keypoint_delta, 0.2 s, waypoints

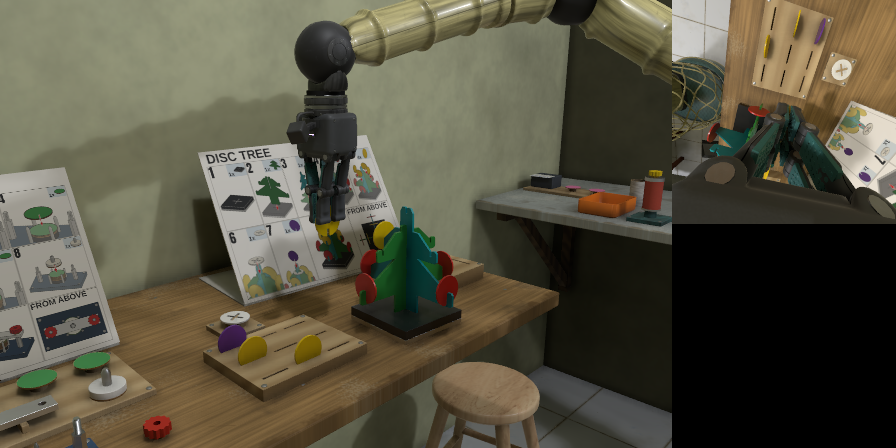R -17 206 864, -1 100 0, -66 0 76, 2. Camera 411, 0 25 97, 100 2 0

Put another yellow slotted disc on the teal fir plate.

R559480501498499502505500495
